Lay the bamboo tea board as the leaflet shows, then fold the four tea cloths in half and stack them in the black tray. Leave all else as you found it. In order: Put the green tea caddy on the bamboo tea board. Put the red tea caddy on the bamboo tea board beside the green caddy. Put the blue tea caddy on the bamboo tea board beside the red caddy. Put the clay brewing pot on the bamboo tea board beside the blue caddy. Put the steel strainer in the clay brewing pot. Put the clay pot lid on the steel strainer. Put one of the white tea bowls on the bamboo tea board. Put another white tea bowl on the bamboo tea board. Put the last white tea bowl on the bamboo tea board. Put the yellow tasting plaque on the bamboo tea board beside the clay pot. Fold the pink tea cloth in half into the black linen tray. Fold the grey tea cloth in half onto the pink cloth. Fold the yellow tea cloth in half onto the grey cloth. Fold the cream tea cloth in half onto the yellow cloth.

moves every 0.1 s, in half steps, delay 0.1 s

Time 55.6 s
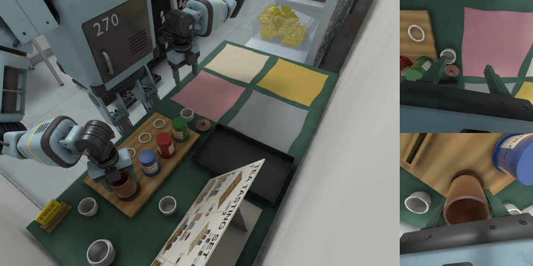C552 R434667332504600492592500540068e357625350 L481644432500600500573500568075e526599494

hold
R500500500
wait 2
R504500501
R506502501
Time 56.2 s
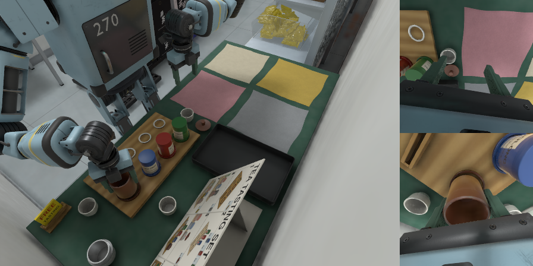C552 R434667332504600492592500540068e357625350 L481644432500600500573500568075e526599493

R504504501
R502504500
R500504500
R500504500
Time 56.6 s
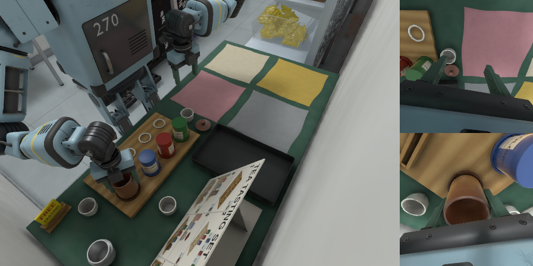C552 R435668333504600492592500540068e358625350 L482644432500600500573500568075e526599493

R500506500
R500506500
R500504500
R500504500
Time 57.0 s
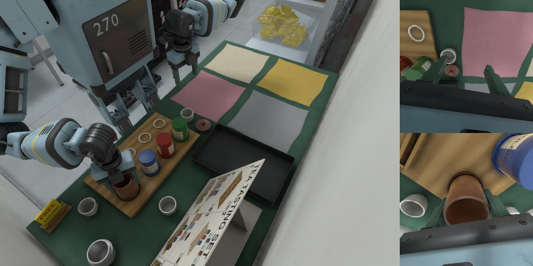C552 R435670333504600492592500540068e358626351 L481644432500600500573500568075e526599493

R500504500
R500504500
R500498500
hold
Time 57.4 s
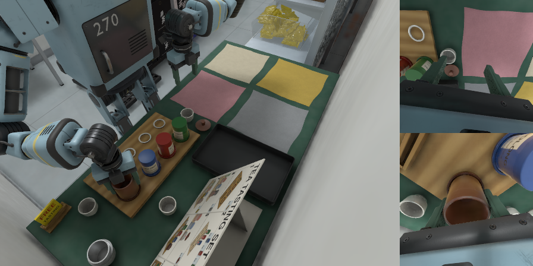C552 R435670333504600492592500540068e358626351 L481644432500600500573500568075e526599494

hold
hold
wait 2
R500500500500502500517
hold
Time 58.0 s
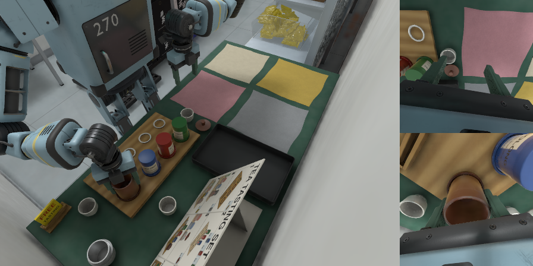C552 R435670333504600492592500540068e358626351 L481644432500600500573500568075e526599493

R500502500
hold
hold
hold
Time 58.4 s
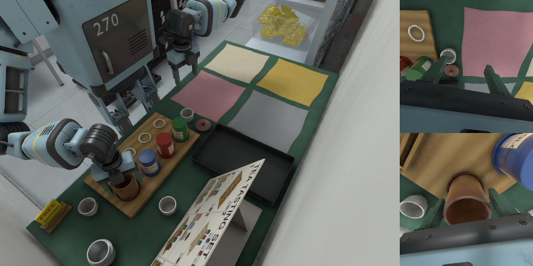C552 R435670333504600492592500539085e358626351 L481644432500600500573500568075e526599494

R500498502
R500490502
R500476500
R500462498
R500452498e503480479
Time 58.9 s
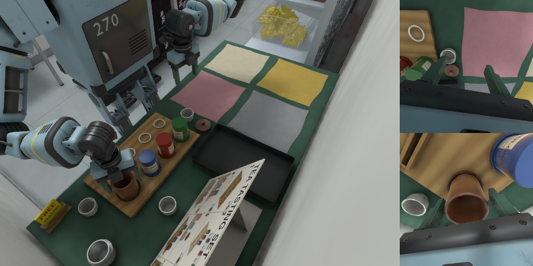C552 R435667333504600492592499539085e358625350 L481644432500600500573500568075e526599494

R499444494500502500500e502462466
R498446486500506502500e499452458
R497452476502512500500e499452462
R494466467502518500500e496458468
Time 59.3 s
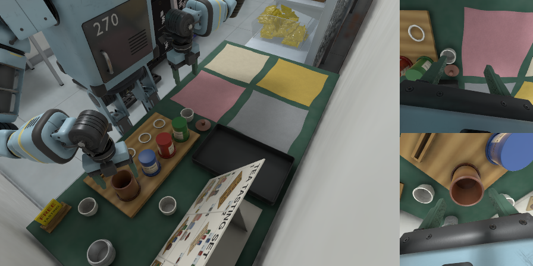C552 R435655331503600491593500536085e359618344 L481644432500600500573500568075e526599494

R492480453500524500500e497468476
R493492444500528500500e502482488
R492496436500532500500
R492498436500534500500
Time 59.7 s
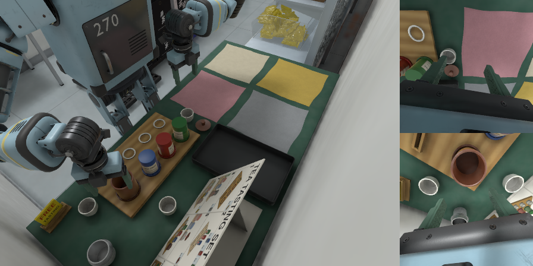C552 R434651320502600491598500518085e358612339 L481644432500600500573500568075e527600493

R490504437500534502500
R490502437500532500500
R490500437500532500500
R492500436500534500500
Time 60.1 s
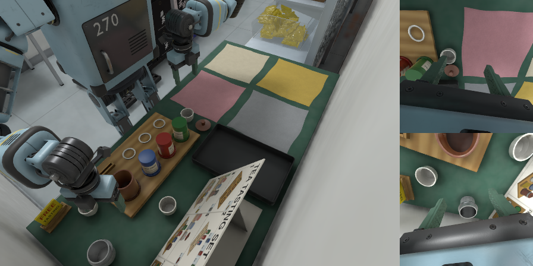C552 R431652306500600492600500493085e360611338 L481644432500600500573500568075e526599494

R492500438500532500500
R491500443498530500500
R492500453498524500500
R496502464500518502500
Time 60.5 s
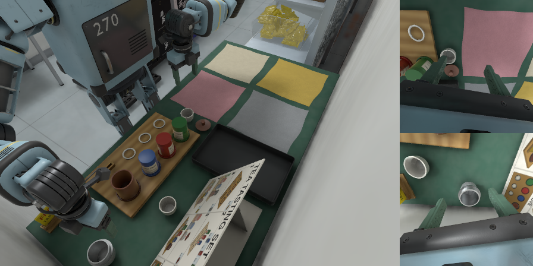C552 R429652294498600492595500470085e365610336 L482644432500600500573500568075e526599494

R497500474500514500500
R498500486500508500500
R499500494
hold
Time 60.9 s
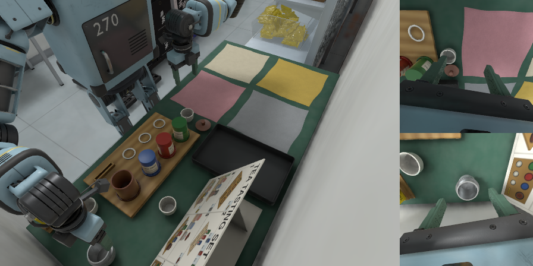C552 R429652289497600493593500462085e368609336 L481644432500600500573500568075e526599494

hold
R500504498
R498508496
R497514492498500500500
R497520490
